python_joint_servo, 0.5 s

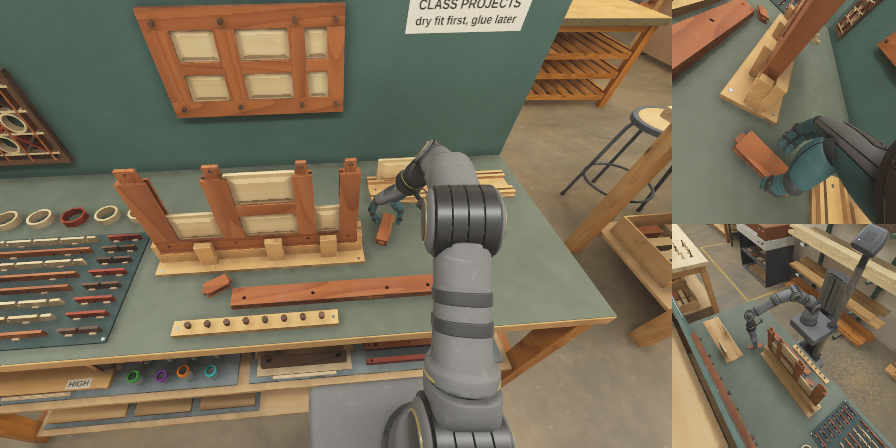R joints 5 42 -11 76 39 63 -98, 555 -31 897, -7 -16 -99, 39 91 -17, 43, tips 12 11 105, 20 67 105, 5 67 106. Torso joints 523. Base. Head -5 48. Camera 18 152 1493, 67 -6 -74, -9 -100 0
arm.servo_j([0.082, 0.739, -0.194, 1.329, 0.682, 1.096, -1.715])
arm.gripper.move(0.043)
arm.move_thumb(0.012, 0.011, 0.105)
arm.move_index(0.020, 0.067, 0.105)
arm.move_middle(0.005, 0.067, 0.106)
torso.move(0.523)
base.move(0.000, 0.000, 0.000)
head.move(-0.086, 0.839)

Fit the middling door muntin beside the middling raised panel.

arm.servo_j([0.080, 0.734, -0.193, 1.337, 0.681, 1.091, -1.714])
arm.move_thumb(0.013, 0.011, 0.105)
head.move(-0.088, 0.839)
